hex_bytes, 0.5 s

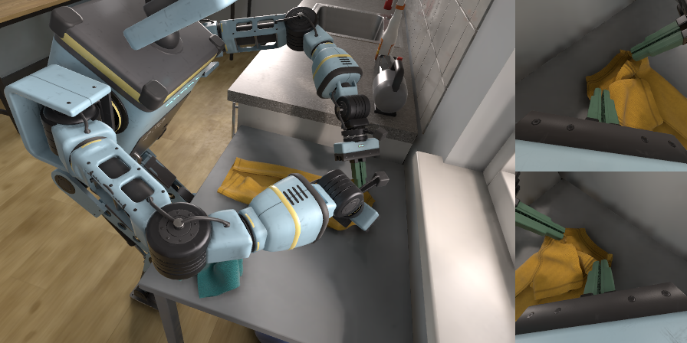R 303 591 508, 53 75 38, 61 -3 -79, 2. L 329 591 623, 20 79 -59, -96 2 -29, 3. Base. Camera 1437, 5 67 74, 100 -8 0

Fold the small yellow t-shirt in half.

87870967587F7F66F2FFE85B8F86817A3809924FFE800800800
